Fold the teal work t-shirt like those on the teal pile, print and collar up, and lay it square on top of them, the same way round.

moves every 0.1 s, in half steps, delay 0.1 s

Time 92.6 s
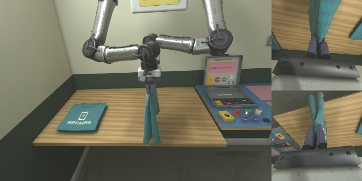C528 R512587406500600500401500514007e447547455 L520588465501600501401501513007e596543436

R458492453498504500500 L468492451498504502500
R458492453500506500500 L468492451500506502500
R458490453500506500500 L468492451500506500500
R457488451500504500500 L466490452
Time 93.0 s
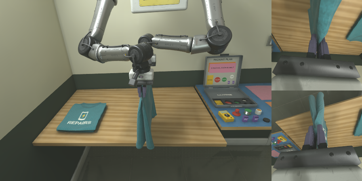C528 R503586397500600500401500517007e443544452 L513586455500600501401500516007e592539432

R458490453500504500500 L466488452500504500500
R458488453500506500500 L466488454500504500500
R458488455 L468488453498506500500e473478479
R460488455498504500500 L468490453e473476479
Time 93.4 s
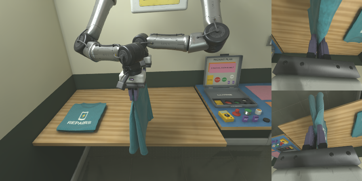C528 R494583387500600500402500520007e440540448 L506584445500600501402500519007e586536428

R461488457498506500500 L468488453500504500500
R461488459 L471488457500504500500
R461488461500504500500 L471488459500506500500
R466488462500504500500 L474488460
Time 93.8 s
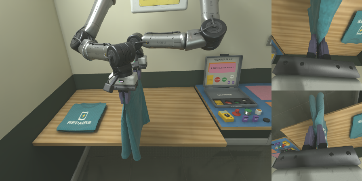C528 R486581379500600499402500522007e437536445 L500582436500600500402500522007e581531425

R468488462500504500500e501490485 L472488461500504500500
R469488466500504500500 L474488464500504500500
R471488467500504500500 L477488466
R471488469500504500500 L477488468500504502500e482494500
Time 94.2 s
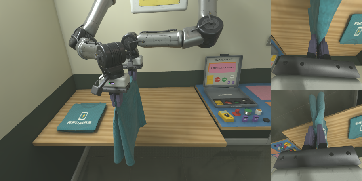C528 R480579371500600500403500525007e437534442 L494579428501600501403500525007e576528423

R474490473500504500500 L480492469
R476490474 L482492473500504500500
R479490476 L483490475
R481492477500502500500 L485490477
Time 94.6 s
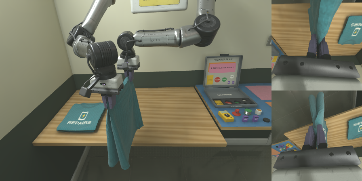C528 R474577365500600500404500526007e437531439 L490577422500600501404500527007e572526422

R482492481500504500500 L486492480498502500500
R487494486 L491494486
L494498493
hold
